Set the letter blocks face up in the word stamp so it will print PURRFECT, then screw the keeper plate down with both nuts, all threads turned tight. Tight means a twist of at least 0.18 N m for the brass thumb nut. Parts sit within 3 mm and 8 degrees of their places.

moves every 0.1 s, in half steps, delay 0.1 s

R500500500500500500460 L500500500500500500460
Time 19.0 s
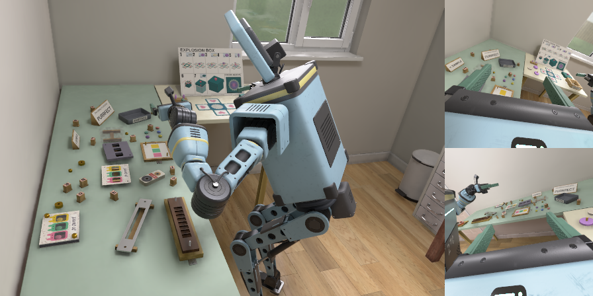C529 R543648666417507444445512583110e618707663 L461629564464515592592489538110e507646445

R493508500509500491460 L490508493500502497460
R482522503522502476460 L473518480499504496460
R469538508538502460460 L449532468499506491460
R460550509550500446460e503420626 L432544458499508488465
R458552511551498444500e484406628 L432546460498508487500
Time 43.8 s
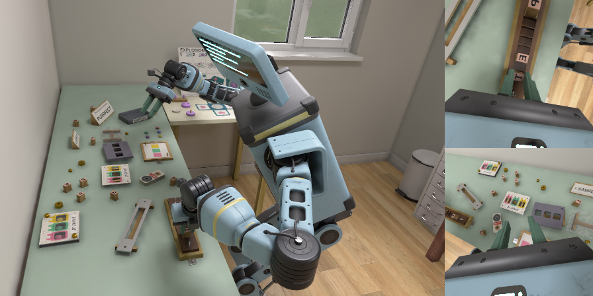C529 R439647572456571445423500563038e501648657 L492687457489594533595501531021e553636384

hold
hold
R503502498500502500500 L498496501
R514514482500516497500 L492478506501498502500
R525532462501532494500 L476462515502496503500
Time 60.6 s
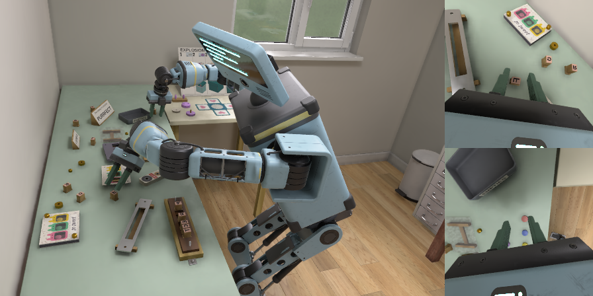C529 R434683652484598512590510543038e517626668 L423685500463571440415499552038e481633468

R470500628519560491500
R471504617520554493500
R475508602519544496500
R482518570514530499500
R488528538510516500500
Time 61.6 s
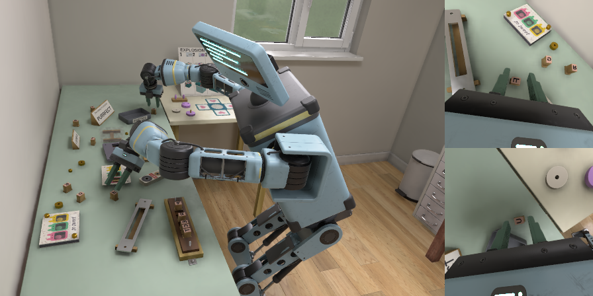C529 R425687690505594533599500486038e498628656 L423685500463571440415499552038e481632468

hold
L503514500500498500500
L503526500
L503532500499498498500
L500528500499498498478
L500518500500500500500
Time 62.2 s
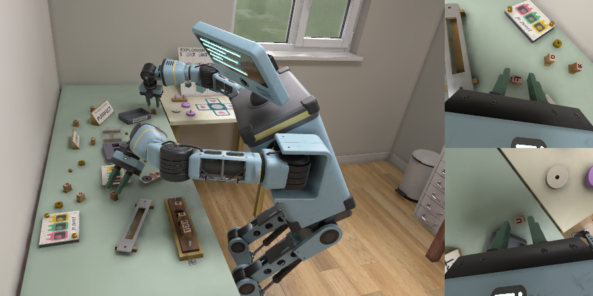C529 R425687690505594533599500486038e498628656 L423689500464571439414500551038e481635469

L500508500
hold
hold
L500504500502500499494
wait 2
L502478499
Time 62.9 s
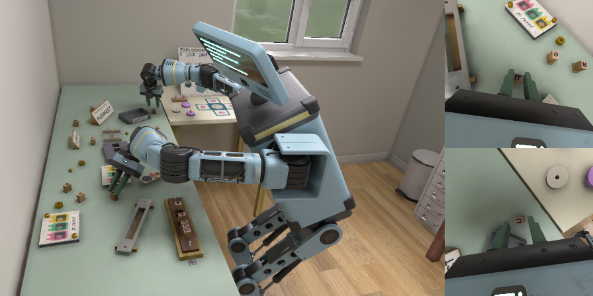C529 R425687690505594533599500486038e498628656 L423691500464571439414500551021e481636469

L503450498502504499500
L516432491505520496500e501432450
L531432482509538491500e508420413
L544448473510552490500e517444387
L553476471510562493500e527468374
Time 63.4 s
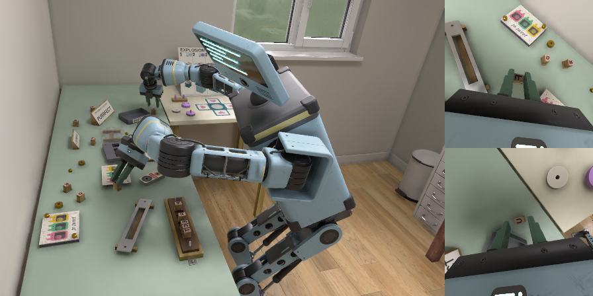C529 R425687690505594533599500486038e498628656 L428677498456575451426500567021e481625459

L558494471508568497500
L562496470506574501500e551500369
Re499490498 L568494468501576502500
L573496464497578502500
R499498498 L575494463496578501500
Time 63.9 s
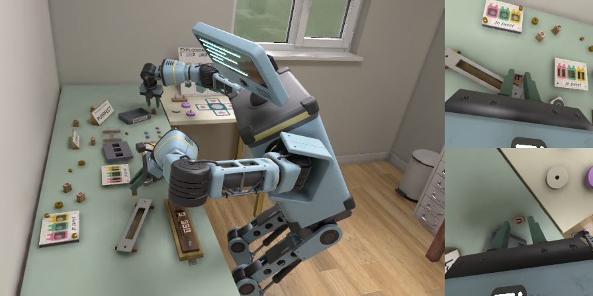C529 R425688690505594533599500486038e498628656 L443675490437577486476498597021e493620424

L579500462493580497500
L577498466494576495500
L574500466494570492500
L568500468495566489500
L562498473499562488500
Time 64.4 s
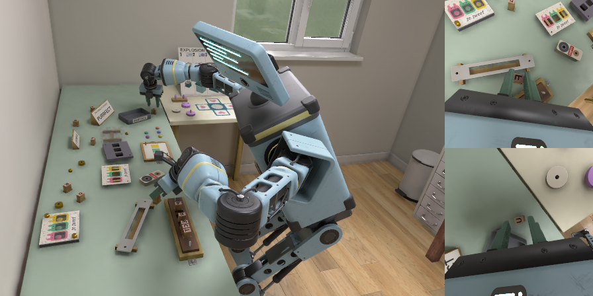C529 R425687690505594533599500486038e498627656 L465674480446579529550502587021e522622396

L558498475503558490500
L558500475504556492500
L558500475506556495500
L557502476509556499500
L545508480510544500500
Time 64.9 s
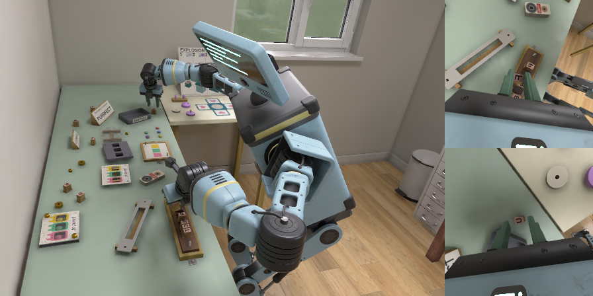C529 R425687690505594533599500486038e498627656 L481674474474580554587495549021e544626386

L532518487508530501500
L515516494506516501500
hold
hold
hold
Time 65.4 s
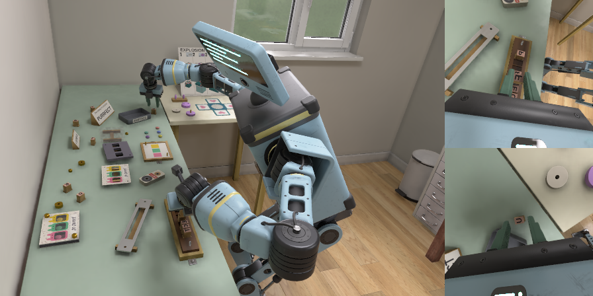C529 R425687690505594533599500486038e498627656 L487676472485576563595493531021e551629384

hold
R500514500 L503510498
R499526498 L505522496501500502500
R499530498 L503530498
R500526500 L502532499
R500518500 L502526499
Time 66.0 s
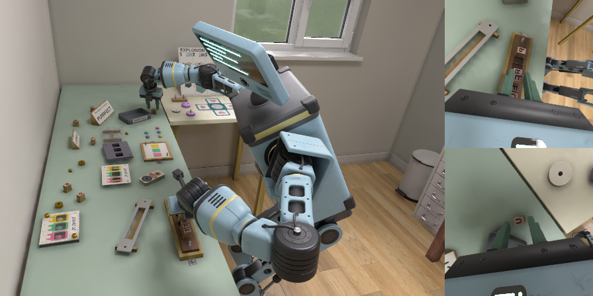C529 R425692690505594533599500486038e497629656 L487680471484576563595494531021e552630384

R500508500500500500478 L500516500
L496508501
L492504503
L494504502501500502500
L498504501504500505500
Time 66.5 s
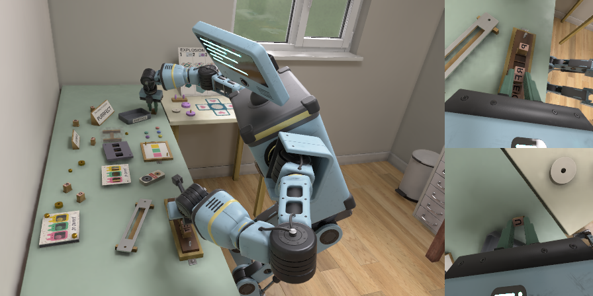C529 R425694690505594533599500486021e497630656 L487685471484576563595494531021e551631384

R500500500500500500494 L505504496508500511500
L508504494513500515500
L506504495510500510500
hold
hold
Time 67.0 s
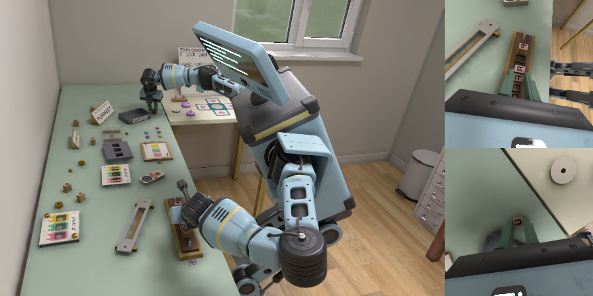C529 R425694690505594533599500486021e497630656 L487686471477569568595500531021e557633384

L500500500499500498517
hold
hold
hold
R500496500 L500496503
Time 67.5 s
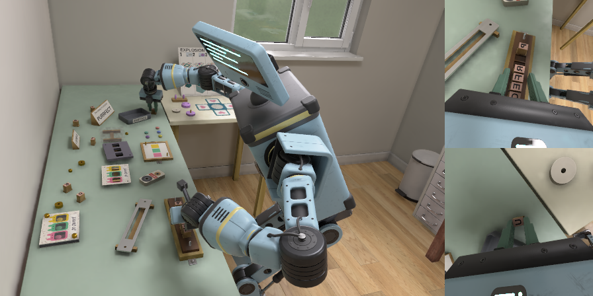C529 R425694690505594533599500486021e497630656 L488686471478570568595500531038e557633384

R500474500 L497476512
R501446494499494498500 L493456527
R510428470493470490500 L486444555
R522426442489442481500 L478446575
R530448419484418475500 L480464571
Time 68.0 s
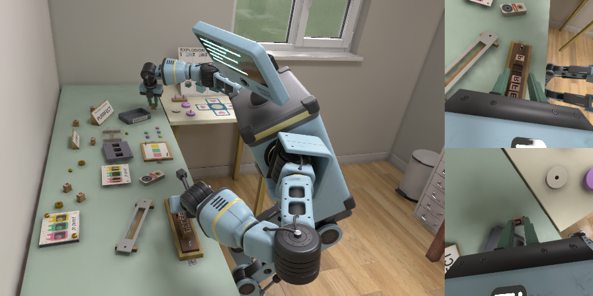C529 R426684687504595532600497495021e500626658 L486678477478570568595500531038e551631384

R534476404482404471500e522494516 L486484552e441470518
R536492400482398471500e530492518 L493494525501500502500
R538492399482394471500 L497496507
R540490399483394473500 L500500500
R539492397483394473500
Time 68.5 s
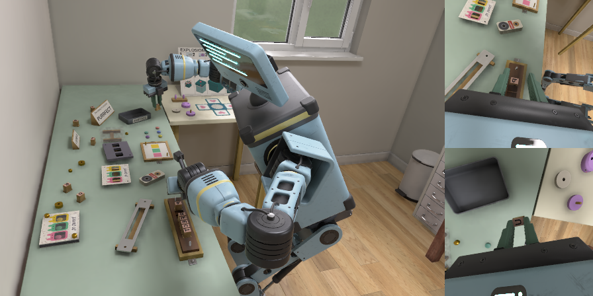C529 R435676663504597522565480574021e509622664 L483673488478570568595500531038e538626388

R537494401484394475500
R538494399484392475500 L500500500
R539494400484392475500e490490493
R537492401484394475500e485484489
R537492401484394477500
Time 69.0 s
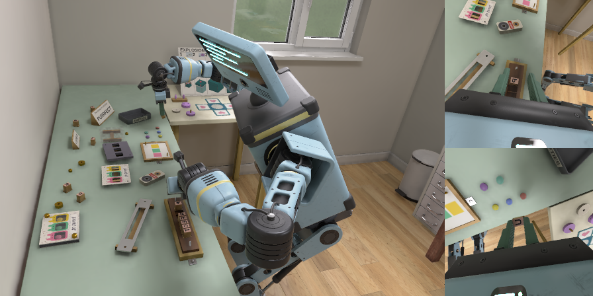C529 R446674637509598515469488594021e510622664 L483673488478570568595500531038e538626388

R538492403484394477500
R538492406485394476500
R536492407485396476500
R538492406485394476500e458486466
R537490409484394477500e456482460
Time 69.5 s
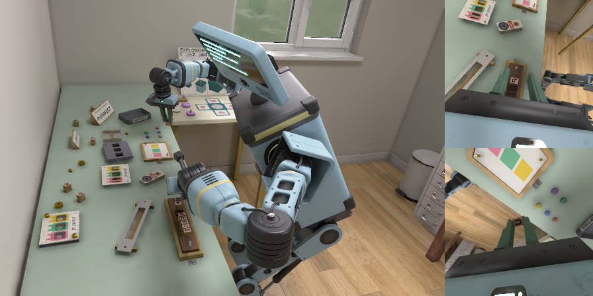C529 R456671611515598514404511525021e502619658 L483673488478570568595500531038e538626388

R537490409484396477500e454482454
R536492410486398478500
R536490410486396478500
R534490411487396475500
R534492411487396475500e449480426
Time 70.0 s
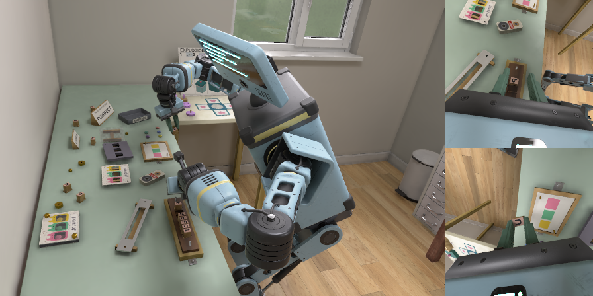C529 R467669586519596519431527433021e489616646 L483673488478570568595500531038e538626388

R534492411488398474500e453470418
R534490411488398474500e458466412
R533492412489398471500e462476407
R533490412489398471500e468474402
R533492412492398471500e473478398
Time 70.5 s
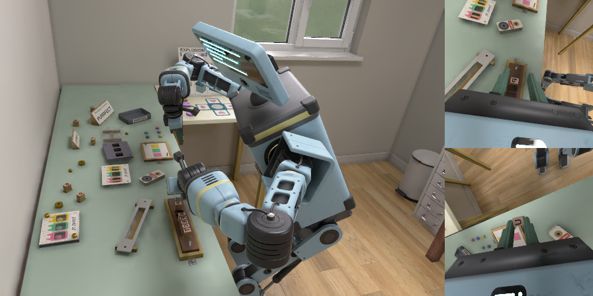C529 R476666562520594529523524406021e477609623 L483673488478570568595500531038e538626388

R533490412493398470500e483470391
R532492415495402469500e487486393
R528500420495408469500e488508402
R527512431497420472500e490524411
R517528455497446482500e492528441
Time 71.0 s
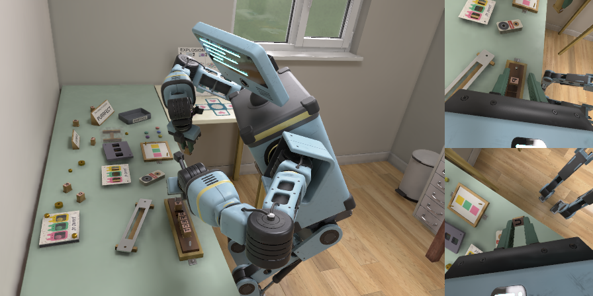C529 R485665539514591540593502463021e472606594 L483673488478570568595500531038e538626388

R508536480499474491500
R501526494
R499510498500498500500
hold
hold
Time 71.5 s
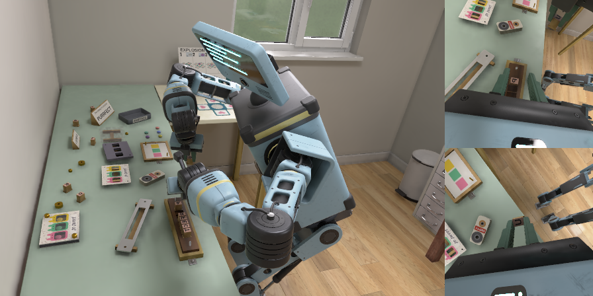C529 R488671533511590542599493488021e471611585 L483673488478570568595500531038e538625388

hold
hold
R498498501
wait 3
B501500504
B504502515
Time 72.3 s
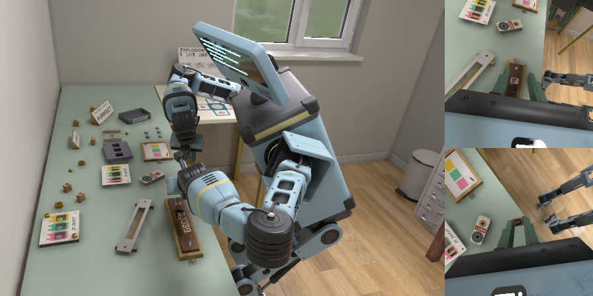C529 R487670533511590542599493488021e471611586 L483673488478570568595500531038e538625388

B508505531
R499500498 B511509546
B514511558
B516512566
B517513570
